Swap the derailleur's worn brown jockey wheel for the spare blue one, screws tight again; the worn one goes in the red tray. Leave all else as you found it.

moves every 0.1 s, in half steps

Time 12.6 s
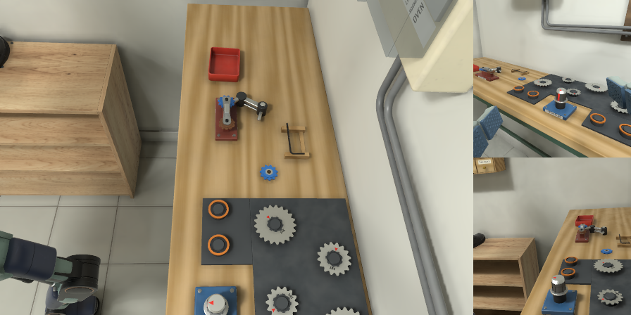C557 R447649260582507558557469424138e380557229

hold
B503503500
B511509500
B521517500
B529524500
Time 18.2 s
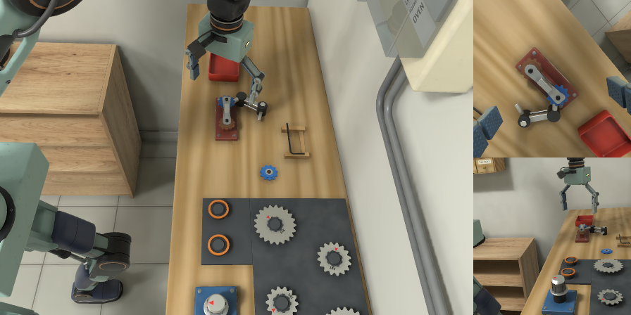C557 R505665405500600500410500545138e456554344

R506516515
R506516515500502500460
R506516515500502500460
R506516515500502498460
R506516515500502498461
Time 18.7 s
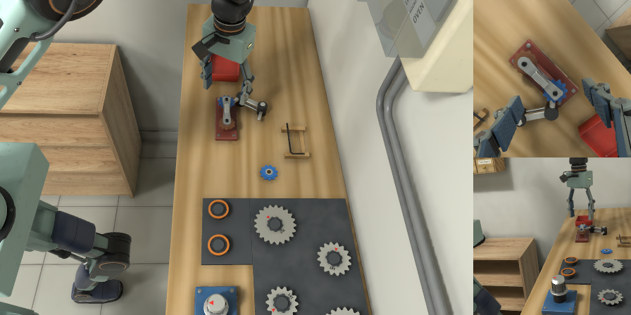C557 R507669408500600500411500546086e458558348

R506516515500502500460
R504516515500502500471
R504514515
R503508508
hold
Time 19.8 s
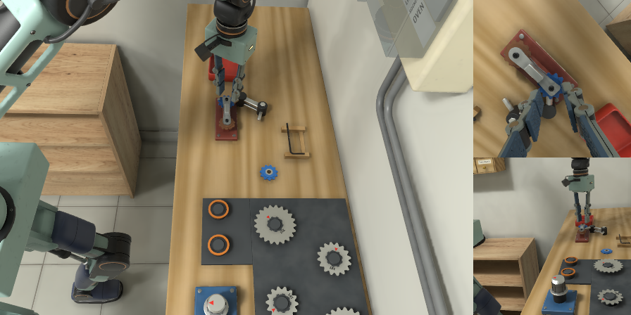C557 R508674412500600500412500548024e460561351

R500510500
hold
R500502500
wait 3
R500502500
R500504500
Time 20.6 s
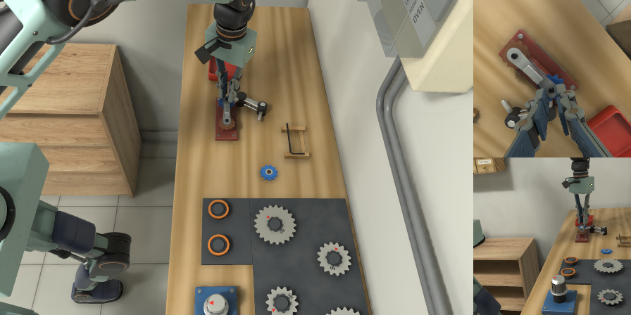C557 R508675412500600500412500548013e460562351

R500506500
R500506500
R500506500
R500506500
R500506500
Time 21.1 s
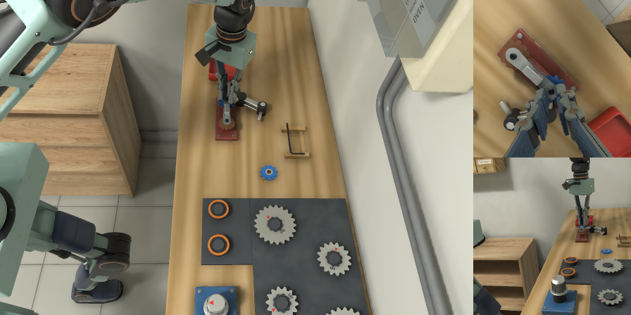C557 R508677412500600500412500548013e461563352

R500500500
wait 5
R498500498
R498500498500500500487
hold
hold
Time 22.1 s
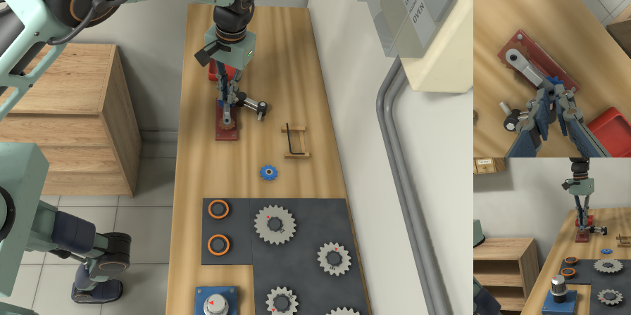C557 R508677412500600500412500548007e460562351

hold
R500500500500494500500
R498500500500464500500
R498500500500432500500
R498500500500418502500
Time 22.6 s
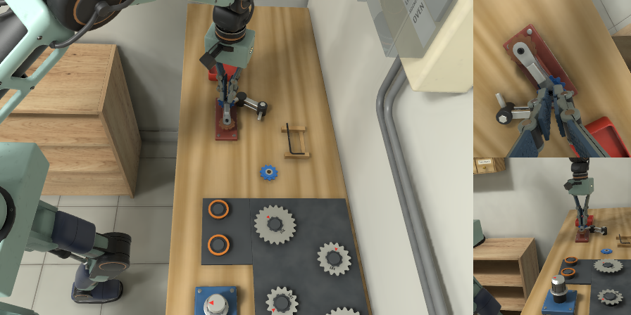C557 R508677412501600500403501523006e462563350

R496500499500420502500
R498500500500452500500
R498500500500484500500
hold
hold
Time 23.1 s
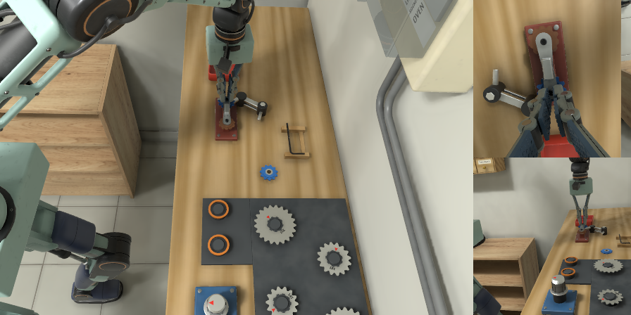C557 R507677412500600500401500485006e464564348

R500500500500500500510
R500500500500500500506
hold
hold
R500492500
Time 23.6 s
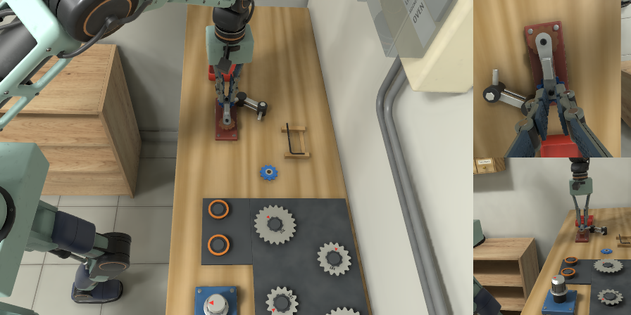C557 R507677412500600500401500485012e464564348

R500480498
R499478492500508500500
R499486480500520500500
R500494470500528500503
R501498464500534500503
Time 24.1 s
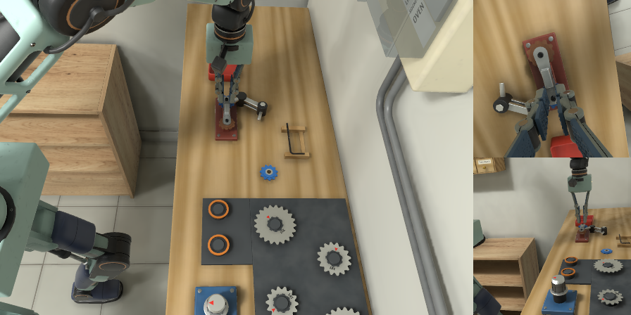C557 R507673407500600500400500501015e462560345

R499500464500534500503
R499500464500534500500
R499500464500534500500
R501500464500534500500
R501500464500534502500
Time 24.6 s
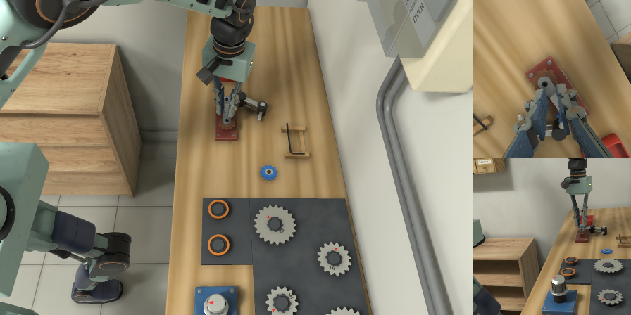C557 R507673397500600500406500533015e458555341

R499500467500532502500
R500504474500524500500
R500512486500512500500
R501516494500506500500
R500520498
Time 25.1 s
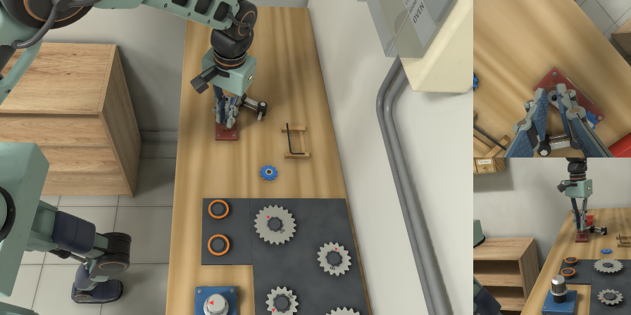C557 R507675392500600500412500548015e457553339

R500514500
hold
R500502500
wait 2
R498502500
R498502502500500500492
R498502502498500500492
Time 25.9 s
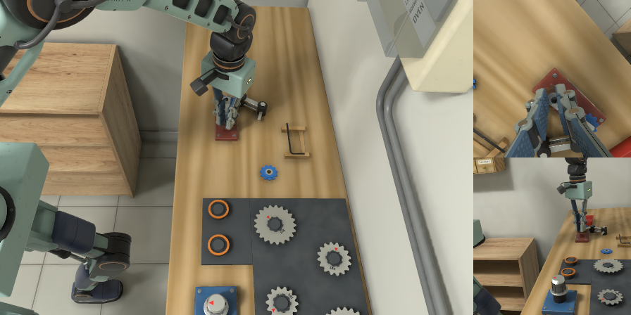C557 R507677392500600500412500548009e458554340

R498502502498500500486
hold
hold
hold
R500502500502492502500
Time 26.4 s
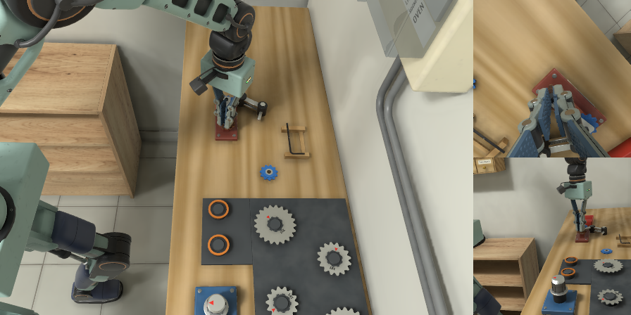C557 R507677392500600500412500547006e458554340

R502502498500454502500
R506502499500414500500
R506502499500398500500
R506502501500394500500
R506502501500394500500
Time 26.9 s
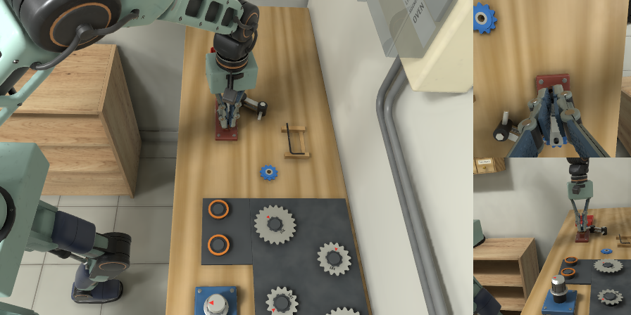C557 R508677392500600500405500468006e463557335

R506502503500394500500
R505502505500392500500e528524472
R503502505500400500500
R502502502500438500500
hold
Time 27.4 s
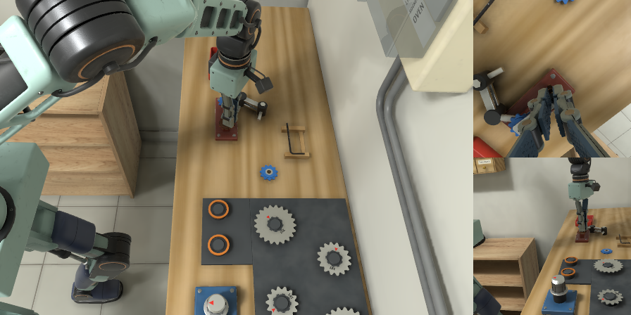C557 R510676393500600500455500411006e468562329

R498502498500496500500
hold
R498502498500500502510
R498502498500500502506
hold
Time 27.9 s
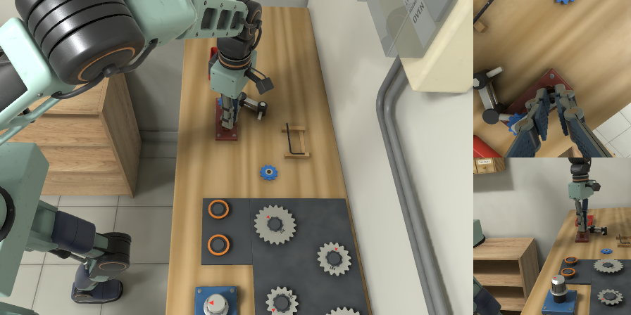C557 R510676393500600500455500410012e469562329

hold
R500504502500508500500
R498504500500548500500
R497502495500590500500
R495502495500610500500
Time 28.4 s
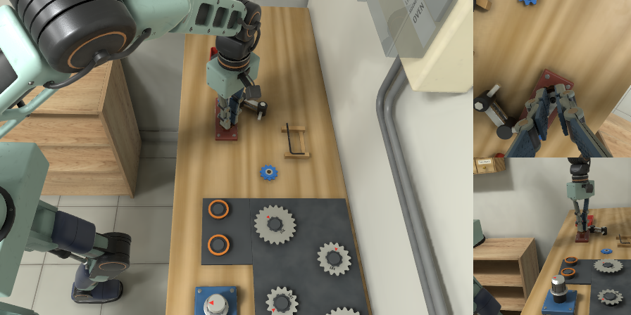C557 R509676393500600501421500439012e466560331

R493502495500618500500
R494502497498616500500
R492502499498614500500
R492502503500614500500
R492502503500614500500
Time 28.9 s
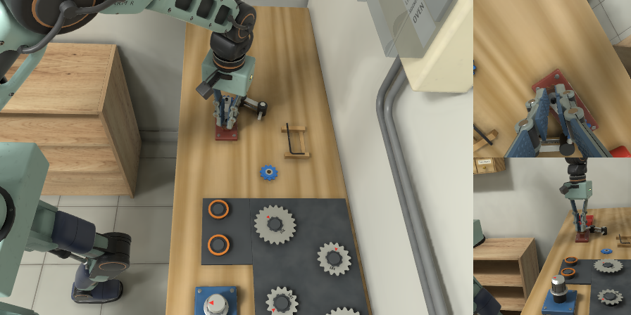C557 R507677392500600500409500542012e459555339

R493502505500616500500
R495502507500606500488
R499502506500566500500
R502502502500524500500
hold
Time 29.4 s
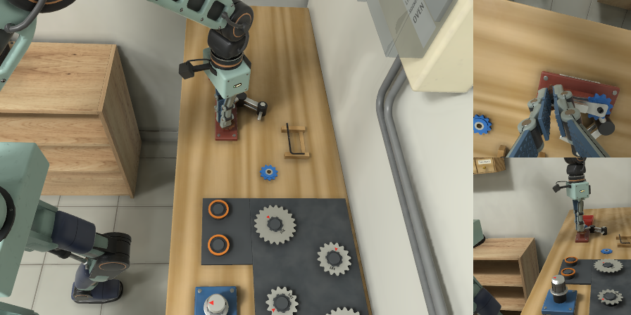C557 R506677393500600500451500587006e454553345

R502500500500492500500
R502500498500450500500
R505500497500408500500
R507502495500388500500
R508502497500386500500
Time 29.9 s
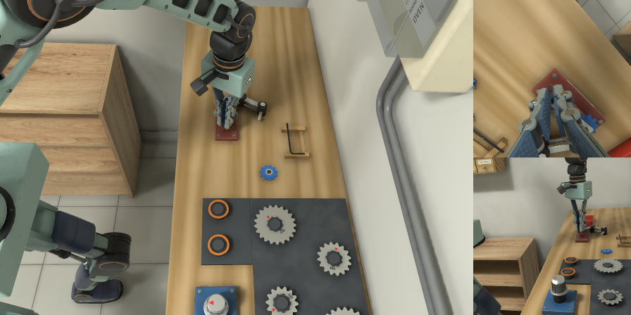C557 R507677392500600500407500537006e458554340

R508502499500386500500e532518464
R508502501500386500500
R508502501500386500500
R506502503500386500500
R505502505500384500500
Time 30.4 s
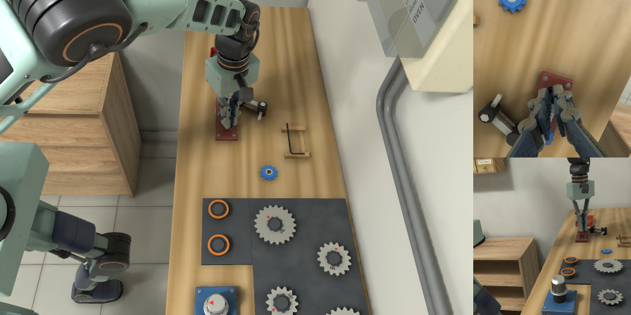C557 R509676392500600500424500435006e465559332

R503502505500392500510
R502502502500434502506
hold
R500504502502498500500
R498502500500508498500
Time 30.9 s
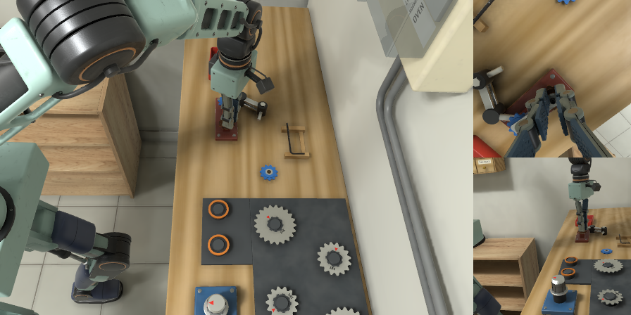C557 R510676393500600500455500411012e469562329

R496502497500548500500
R495502495500592500500
R495502495500612500500
R495502495500614500500
R494502497500616500500
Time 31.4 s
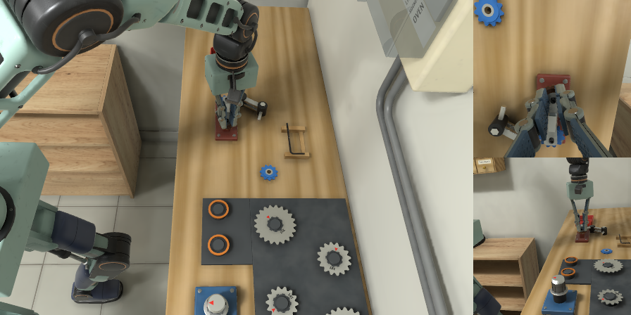C557 R508677392500600500402500478012e463557334

R492502499500616500500
R492502503500616500500
R491502505500616502500
R493502507500612502500
R495502505500606500487
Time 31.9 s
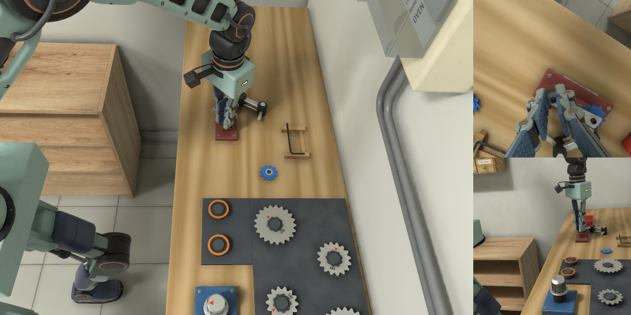C557 R506677393500600500427500569012e456553342

R495502503500566500500
R500500502500524500500
hold
R500500500500490500500
R502500498500450500500
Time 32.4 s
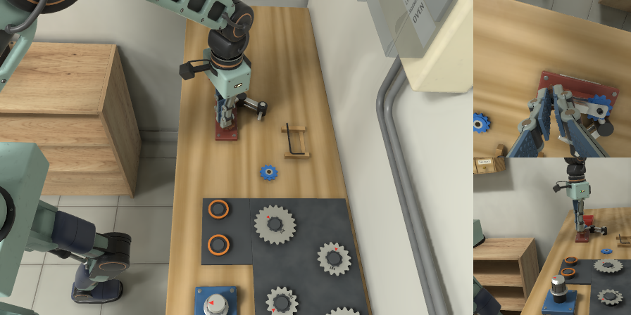C557 R506677393500600500449500586007e455553344

R505500497500408500500
R507500495500388500500e530512464
R508500497500388500500
R508500499500386500500
R508502501500386500500
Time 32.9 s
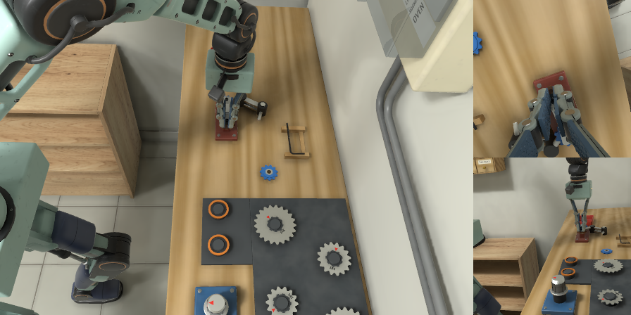C557 R508677392500600500400500494006e461556336

R508502501500386500500
R506502503500386500500
R505502505500386500500
R503502505500392500510
R502502502502434500506
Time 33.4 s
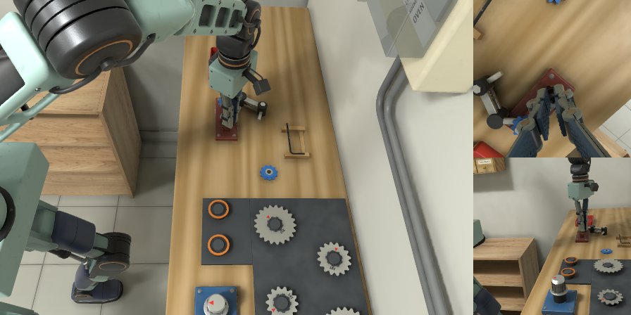C557 R510676393500600500447500415009e468561330

hold
hold
R498502500498508500500
R496502497500548500500
R495502495500592500500
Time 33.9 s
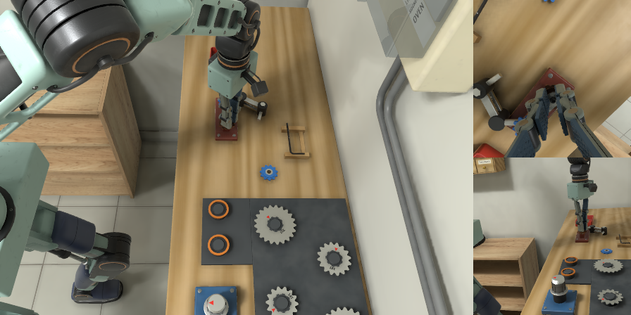C557 R509676393500600500436501423012e467561330

R495502493500612500500
R495502495500616502500
R494502497500614502500
R492502501500614500500
R492502503500614500500
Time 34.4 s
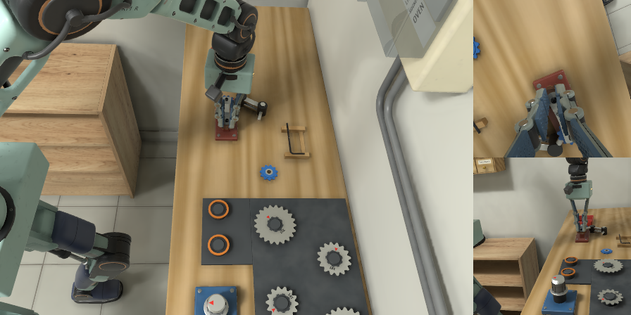C557 R507677392500600500402500522012e460555337

R492502503500614500500
R493500505500614500500
R493500507500604500500e482496524
R497500506500564500500e492500513
R500500500500524500500
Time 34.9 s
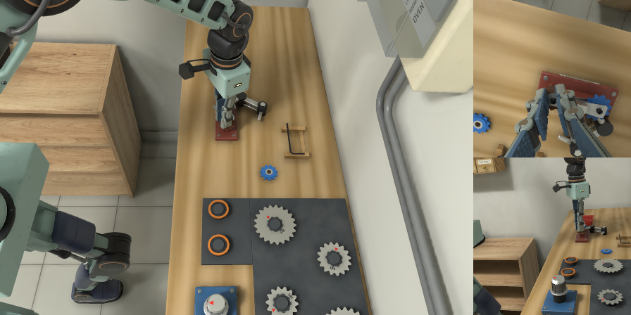C557 R506677393500600500450500587013e455553344

hold
hold
R502500500500500500487
hold
hold
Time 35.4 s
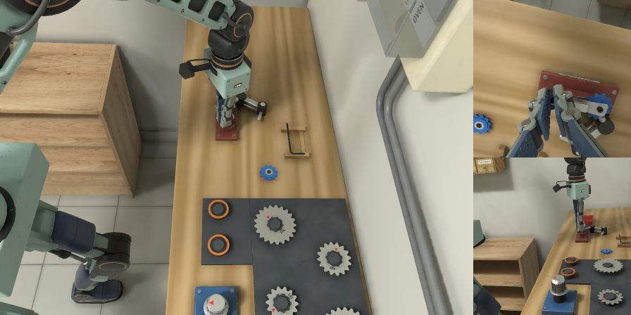C557 R506677393500600500451500587007e455553344

hold
R500502500500498500500
R500502498500470500500
R505502497500424500500
R507502495500394500500
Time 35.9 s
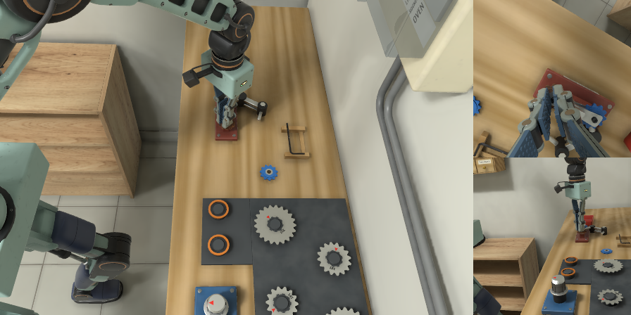C557 R506677392500600500422500563006e457553342

R509502495500386500500
R508502497498386500500
R508502499498386500500
R508502501500384500500
R508502501500384500500
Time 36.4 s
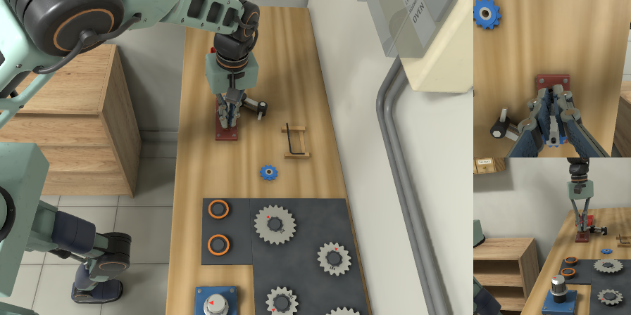C557 R509676392500600500408500461006e463558334

R508502503500384500500
R505504505500386500510
R504504503500416500506
R502504500500462500500
hold
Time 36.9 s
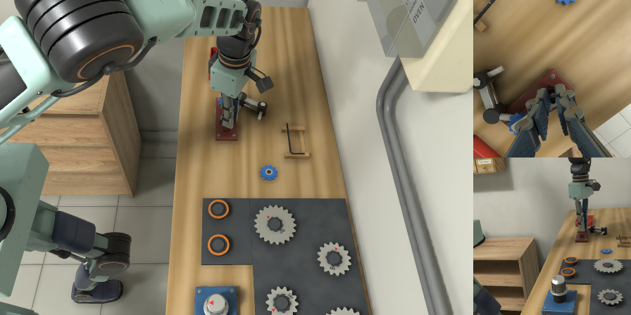C557 R510676393500600500456500410012e468562329

R500504500
R498504498500532500500
R497502495500578500500
R495502495500608500500
R495502495500616500500
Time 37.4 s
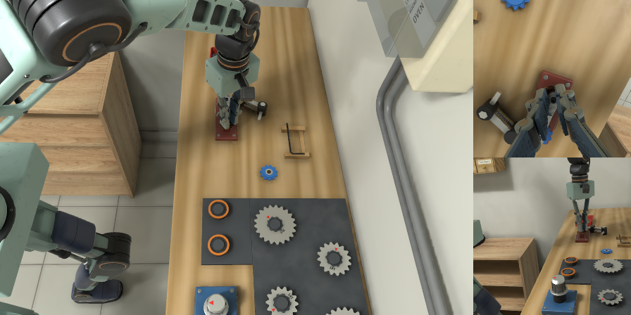C557 R509676393500600500419500441012e465559332

R492502497500614500500
R492502499500616500500
R492502501500616500500e478486523
R492502503500614500500
R493500505500614500500
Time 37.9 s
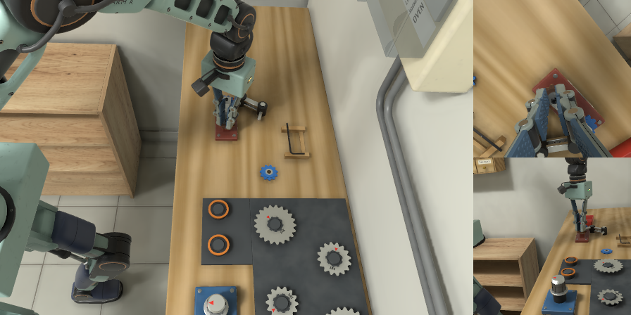C557 R507677392500600500410500544012e459554339

R495500507500614500487
R497500506500584502500
R498500502500538500500
R500500500500508500500
R500500500
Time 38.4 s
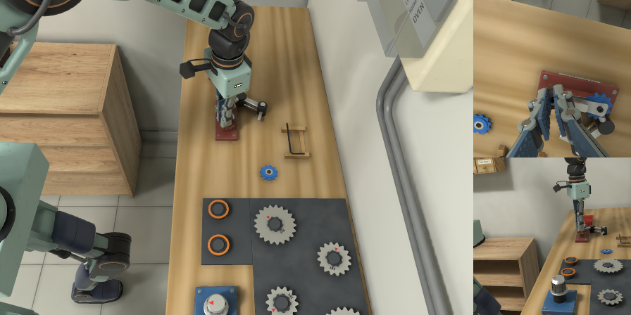C557 R506677393500600500451500587007e455553344

R500500498500468500500
R503500496500422500500
R505502495500396500500
R507502495500386500500
R508502497500386500500
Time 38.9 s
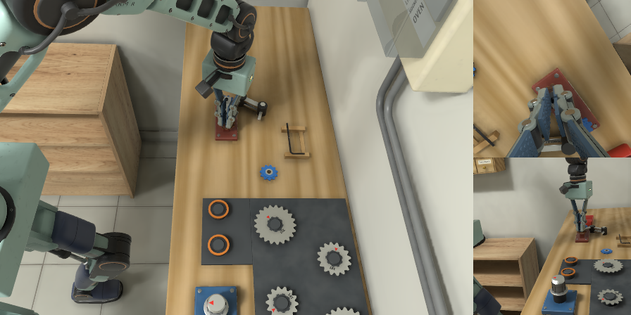C557 R507677392500600500403500524007e459555339

R508502497500386500500
R508502499500386500500
R508502501500388500500
R508502503500388500500
R506502503500386500510
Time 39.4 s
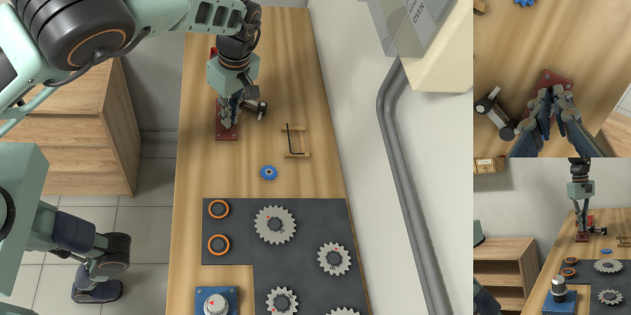C557 R509676393500600500433500426007e466560331

R504502503500416500506
R502502500500462500500
hold
hold
R500504498500530500500
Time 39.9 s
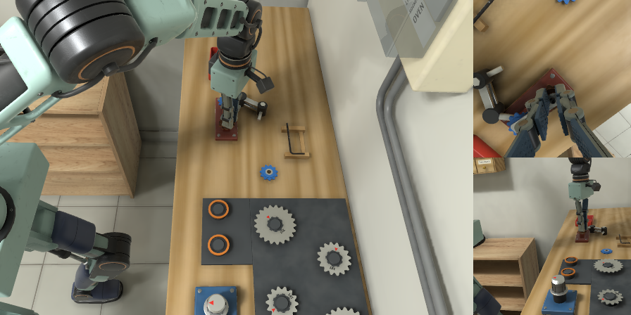C557 R510676393500600500456500410013e468562329

R499502496500578500500
R495502495500608498500e479480519
R493502495500616498500
R492502497500614500500
R492502501500616502500
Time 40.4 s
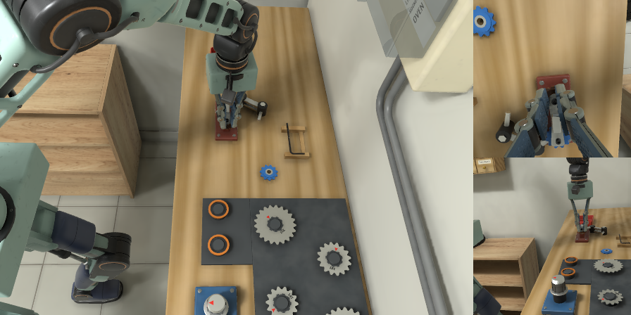C557 R508677392500600500400500490013e463557334

R489502504500616502500
R491500505500616500500
R492500503500614500500
R493500505500612500487
R497500506500584500500
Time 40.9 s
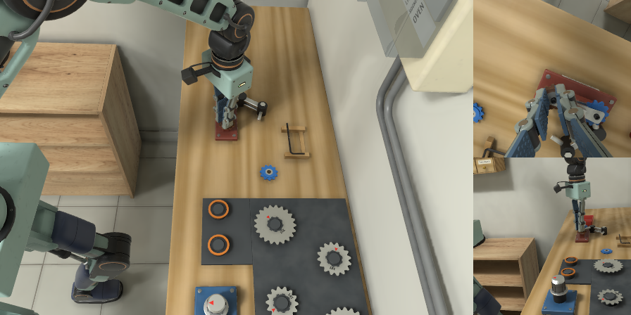C557 R506677393500600500443500582010e456553343

R499500504500538500500
R500500502500508500500
hold
R502500498500470500500
R505500497500422500500
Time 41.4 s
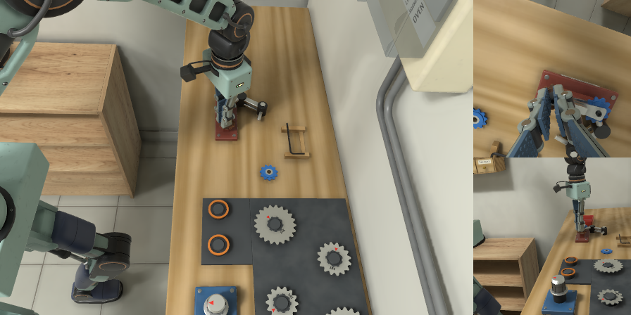C557 R506677393500600500436500577007e455553343

R507500495500394500500
R509500495500388500500
R508500497500386500500
R508500499500386500500
R508500501500384500500
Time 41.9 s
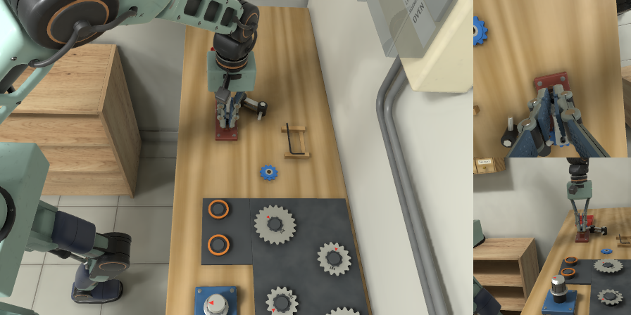C557 R508677392499600500400499492007e462557336

R508500501500386500500
R508502503500386500500e529522470
R505502505502386500510e529526470
R504502503502416500506
R500502502500462500500
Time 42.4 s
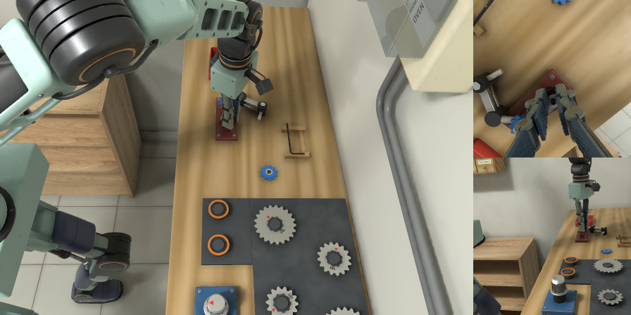C557 R510676393500600500455500411013e469562329

R498502500500522500500
R494502497500576500500
R495502495500606500500
R493502495500616500500
R492502497500616500500
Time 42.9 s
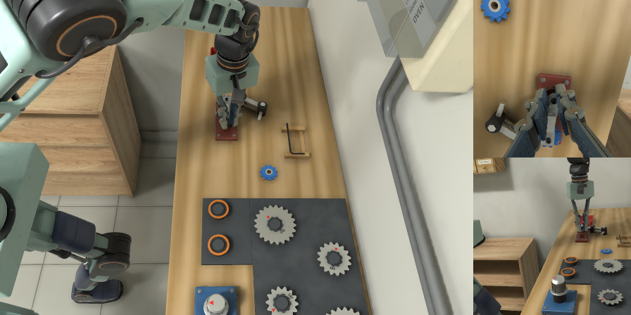C557 R509676392500600500408500460013e464558333

R492500499500614500500
R492500501500614500500
R491500505500614500500
R493500505500614500500
R495500505500612500500
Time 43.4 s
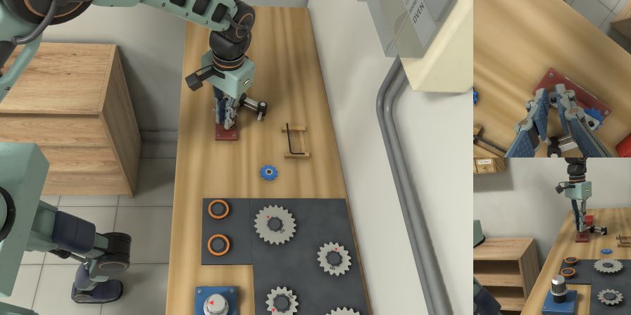C557 R506677392500600500429500570013e457554341

R495500505500584502500
R497500504500538502500
hold
hold
R500500500500500500487
hold
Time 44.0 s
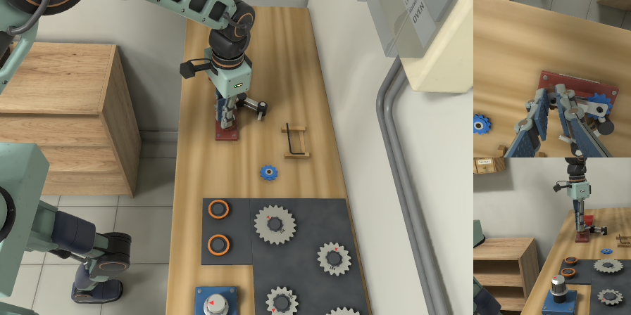C557 R506677393499600500451500587013e455553344

hold
R500500500
R500500500500498500500
R502500498500468498500
R505500495500424498500
